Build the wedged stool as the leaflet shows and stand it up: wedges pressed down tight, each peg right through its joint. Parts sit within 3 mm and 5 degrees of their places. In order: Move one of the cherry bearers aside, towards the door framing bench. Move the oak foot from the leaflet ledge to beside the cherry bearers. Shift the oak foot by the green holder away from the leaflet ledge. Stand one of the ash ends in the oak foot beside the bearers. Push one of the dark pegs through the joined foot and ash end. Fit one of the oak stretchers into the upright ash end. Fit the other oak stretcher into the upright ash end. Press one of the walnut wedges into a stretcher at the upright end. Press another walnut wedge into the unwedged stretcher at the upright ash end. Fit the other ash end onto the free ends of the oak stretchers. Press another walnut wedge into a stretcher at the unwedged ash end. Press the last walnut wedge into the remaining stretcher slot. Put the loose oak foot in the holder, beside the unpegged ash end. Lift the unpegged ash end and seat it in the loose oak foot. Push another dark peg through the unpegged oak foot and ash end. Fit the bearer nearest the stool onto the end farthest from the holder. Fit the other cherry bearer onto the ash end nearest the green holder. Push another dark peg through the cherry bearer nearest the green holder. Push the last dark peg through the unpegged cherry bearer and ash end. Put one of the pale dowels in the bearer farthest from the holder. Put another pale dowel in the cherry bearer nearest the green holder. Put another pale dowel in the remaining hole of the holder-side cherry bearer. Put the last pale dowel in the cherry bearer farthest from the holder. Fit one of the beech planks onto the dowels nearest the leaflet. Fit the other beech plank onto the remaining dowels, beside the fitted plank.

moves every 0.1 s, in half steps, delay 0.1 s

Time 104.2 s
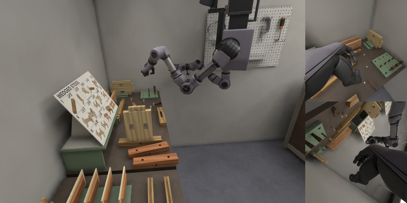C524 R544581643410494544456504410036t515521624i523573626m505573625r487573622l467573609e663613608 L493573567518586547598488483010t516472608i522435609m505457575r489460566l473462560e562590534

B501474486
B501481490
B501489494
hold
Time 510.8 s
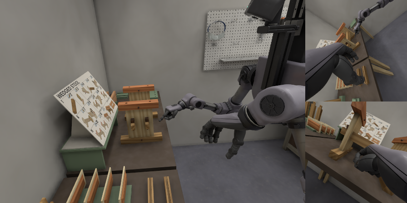C524 R520635484459587472414453482000t532578595i526606624m505540564r489538559l473536555e637631514 L551580352475597496528503404056t515489624i524418626m505418626r486417621l464417609e600601300

R503498500
hold
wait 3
R499500502
hold
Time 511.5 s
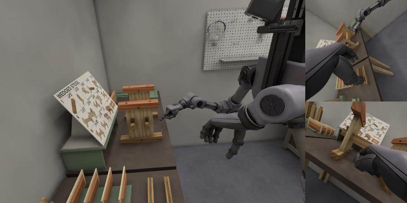C524 R521635484459587472414453482000t532578595i526606624m505540564r489538559l473536555e637631515 L551580352475597496528503404056t515489624i524418626m505418626r486417621l464417609e599601300

hold
hold
Rt500498502
Rt499484516i500503499m500499512
Rt494456530i500501500m500510540r500501502
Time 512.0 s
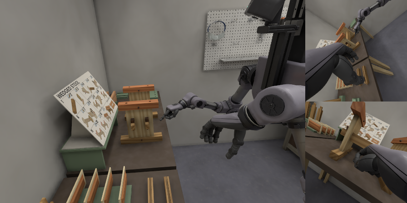C524 R521635484459587472414453482000t532574600i526607624m505539567r489538559l473536555e637631515 L551580352475597496528503404056t515489624i524418626m505418626r486417621l464417609e599601300

Rt488430527i500499500m500541556r500501504l500501502
Rt486434513i500498501m500564545r500501505l500501504
Rt488451499m500555520r500501505
Rt493475495m500529502r500502504l500501503
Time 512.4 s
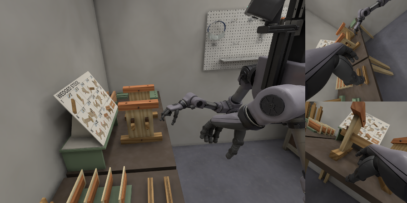C524 R521635484459587472414453482087t518499626i526606624m505596627r489539564l473537558e637631515 L551580352475597496528503404056t515489624i524418626m505418626r486417621l464417609e599601300

Rt497489497m500510499r500501502
hold
R499502504501500498500t500506501i500497501m500496500
R501504511504502495500t500510501i499493501m500492500
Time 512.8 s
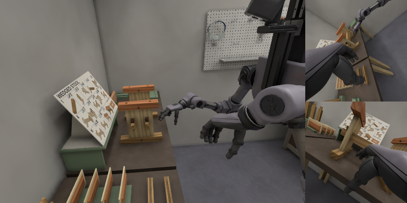C524 R521635484459587472413453482096t515490624i526605625m505605626r489540566l473538560e637630516 L551580352475597496528503404056t515489624i524418626m505418626r486417621l464417609e599601300

R504506524512504489500t500512501i499491501m500489500
R508508538521506484500t500511500i499490500m500490500
R510506550527508481500t500510500i499491500m500490500
R515504557528510479500t500510500i499490500m500489500
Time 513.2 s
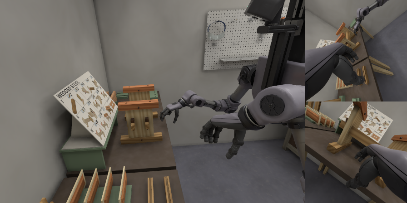C524 R522637493468594486408466480071t515505625i525592626m505591625r489540566l473538560e635628520 L551580352475597496528503404056t515489624i524418626m505418626r486417621l464417609e600601300

R515500563528514479500t500511500i499490500m500489500
R517496567528516479500t500511500i499489500m500489500
R519492565528516479500t500510500i499489500m500489500
R522486568528518479500t500509500i499489500m500489500
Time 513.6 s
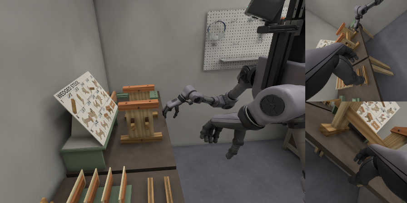C524 R527636508483598509402485486044t515518625i523578626m505577626r489540566l473538560e632623526 L551580352475597496528503404056t515489624i524418626m505418626r486417621l464417609e600601300

R524480567527520481500t500502500i500495500m500495500
R527476567525522482500t500503500i500495500m500496500
R529472568527522483500t500501499m500498499
R527470567526524485500t500506499i500495499m500496499r500500498l500500498
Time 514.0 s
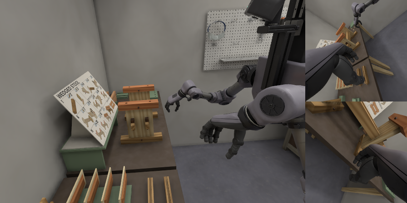C524 R533631524500596530400500500032t516523624i523571626m505570625r489540566l473538560e629617533 L551580352475597496528503404056t515489624i524418626m505418626r486417621l464417609e600601300

R514472567519524487500t499502500i500499500m500499500r500501500l500499500
R492478566512522492500t500502500i500498500m500499500l500500499
R462486570503522497500t500499500i500501500m500501500r500500501l500500501
R437496570492520504500t500499500m500501500
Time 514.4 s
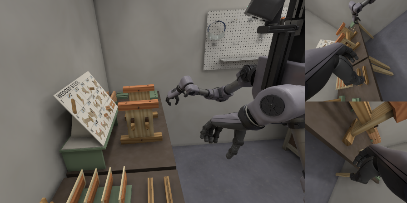C524 R532626539512592537402505518028t515525624i522568625m505569625r489541566l473538559e623613535 L551580352475597496528503404056t515489624i524418626m505418626r486417621l464417609e600601300

R421502572486518507500
R419502575484518510500
R417502577481520513500
R419502575478520513500
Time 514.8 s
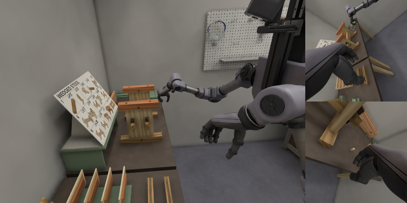C524 R515626555510597523405503532030t515524624i522570625m505569625r489540566l473538560e608611531 L551580352475597496528503404056t515489624i524418626m505418626r486417621l464417609e599601300

R421502569477518515500
R423502564476518516500
R440502549478516513500
R457504532484510510500
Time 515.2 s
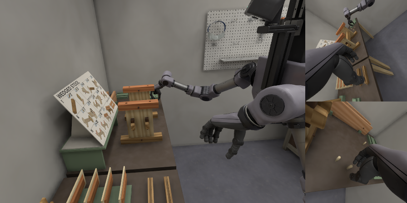C524 R499627568503600503410502544030t515524624i523570625m505569625r489540566l473538560e591604527 L551580352475597496528503404056t515489624i524418626m505418626r486417621l464417609e599601300

R476502516494506508500
hold
R496502499500500503500
R498502499
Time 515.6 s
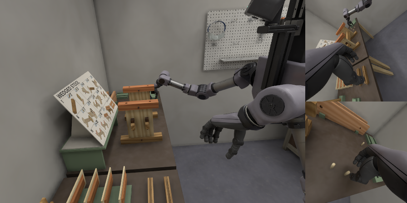C524 R496627570500600500411500546030t515524624i522570625m505569625r489540566l473538560e588602526 L551580352475597496528503404056t515489624i524418626m505418626r486417621l464417609e599601300

hold
R500504500
R500512500500498500500
R500524497
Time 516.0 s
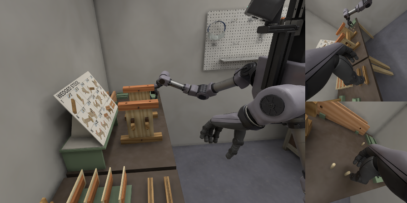C524 R496628570500600500411500546030t515524624i523570625m505569625r489540566l473538560e589602526 L551580352475597496528503404056t515489624i524418626m505418626r486417621l464417609e599601300

R500538497
R500544500
R500538500
R500526500502498501500
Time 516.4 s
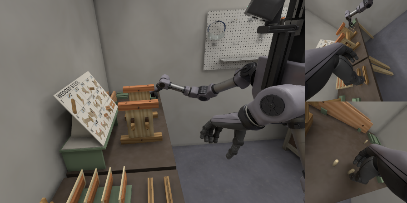C524 R496636570500600499411500545030t515524624i523570625m505569625r489540566l473538560e590605524 L551580352475597496528503404056t515489624i524418626m505418626r486417621l464417609e599601300

R500520500
R500512500500500500500
hold
hold
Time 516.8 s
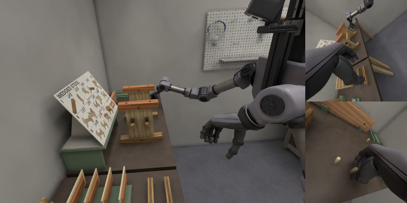C524 R496639570500600500411500545030t515524624i523570625m505569625r489540566l473538560e590606524 L551580352475597496528503404056t515489624i524418626m505418626r486417621l464417609e599601300

hold
Rt500501500i500499500m500499500
Rt500504500i500496500m500496500
hold
Rt500504500i500496500m500496500
Rt500503500i500496500m500496500
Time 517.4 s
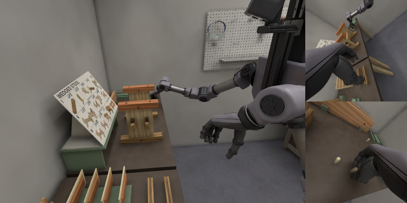C524 R496639570500600500411500545023t515528624i522566625m505566625r489540566l473538560e590606524 L551580352475597496528503404056t515489624i524418626m505418626r486417621l464417609e599601300

Rt500503500i500496500m500496500
Rt500503500i500495500m500495500
Rt500503500i500495500m500495500
Rt500504500i500495500m500495500
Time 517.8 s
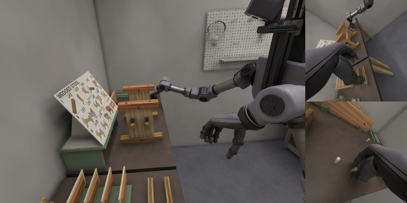C524 R496639570500600500411500545014t515532624i522561625m505560625r489540566l473538560e590606524 L551580352475597496528503404056t515489624i524418626m505418626r486417621l464417609e599601300

Ri500495500m500495500
Rt500504500i500495500m500495500
Rt500502500i500495500m500495500
Rt500501500i500498500m500499500
